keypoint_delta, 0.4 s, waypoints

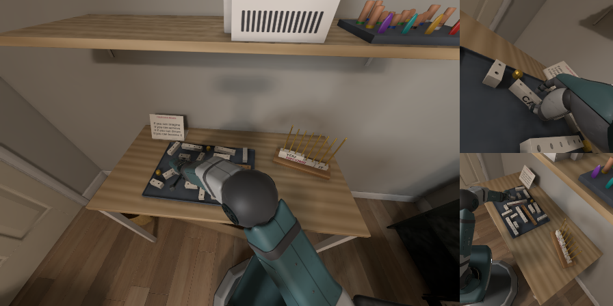R -264 651 444, -16 97 20, -64 -26 72, 6, tips 18 48 121, 21 98 125, 6 40 106. Base. Head 35 49. Camera 1437, 0 75 66, 100 0 0

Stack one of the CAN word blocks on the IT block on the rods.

R500512500495498504502501496t498503499i500500500m500494494 B500500500
